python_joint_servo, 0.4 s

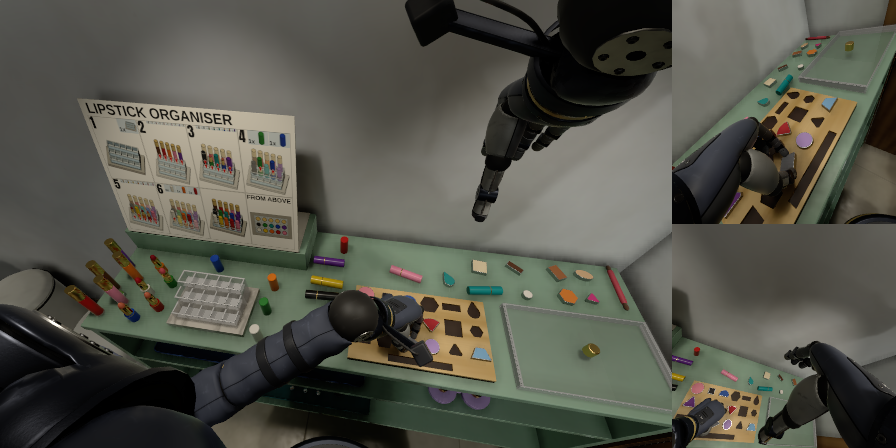R joints 147 19 -114 116 100 -67 91, 441 -13 415, 0 0 -100, 100 0 0, 96, tips 15 -12 123, 21 106 124, 4 106 125, -13 107 122, -28 104 102. L joints 2 14 -38 121 8 -74 32, 389 -4 30, -9 -26 -96, -95 30 1, 8, tips 16 -32 124, 16 -65 125, 7 -44 66, -10 -42 58, -22 -41 52. Torso joints 753. Base. Camera 121 32 642, 60 27 -75, 41 -91 0
right.servo_j([2.563, 0.328, -1.994, 2.018, 1.753, -1.162, 1.582])
right.gripper.move(0.096)
right.move_thumb(0.015, -0.012, 0.123)
right.move_index(0.021, 0.106, 0.124)
right.move_middle(0.004, 0.106, 0.125)
right.move_ring(-0.013, 0.107, 0.122)
right.move_little(-0.028, 0.104, 0.102)
left.servo_j([0.034, 0.236, -0.668, 2.104, 0.147, -1.293, 0.552])
left.gripper.move(0.008)
left.move_thumb(0.016, -0.032, 0.124)
left.move_index(0.016, -0.065, 0.125)
left.move_middle(0.007, -0.044, 0.066)
left.move_ring(-0.010, -0.042, 0.058)
left.move_little(-0.022, -0.041, 0.052)
torso.move(0.753)
base.move(0.000, 0.000, 0.000)

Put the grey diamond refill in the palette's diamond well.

left.gripper.move(0.011)
left.move_thumb(0.016, -0.029, 0.124)
left.move_index(0.016, -0.068, 0.125)
left.move_ring(-0.011, -0.042, 0.058)
left.move_little(-0.021, -0.041, 0.053)
